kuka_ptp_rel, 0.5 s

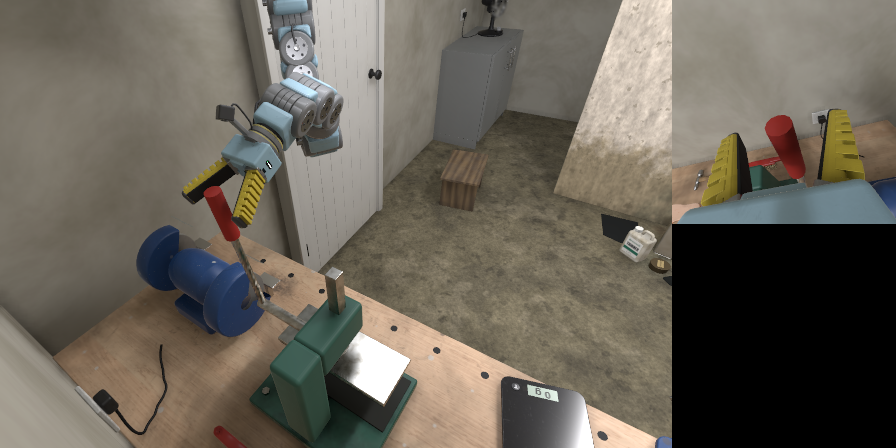R joints 104 11 -3 29 -46 -29 21, -235 -591 510, -79 -47 -39, -51 86 1, 92. Torso joints 556. Base. Camera -218 -1117 867, 26 72 -64, 92 -39 -7

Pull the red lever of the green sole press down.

PTP_REL {A1 2.40, A2 0.80, A3 -0.05, A4 -1.25, A5 1.72, A6 0.84, A7 0.84}
